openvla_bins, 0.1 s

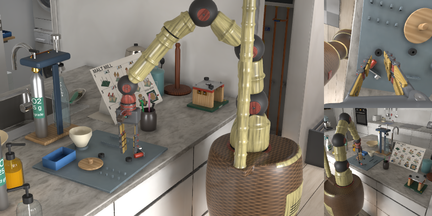R -137 166 2096, 0 93 37, -96 -10 26, 38. Base. Camera 990, 0 -93 -36

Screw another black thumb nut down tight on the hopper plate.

128 130 128 128 127 128 74 128 128 128
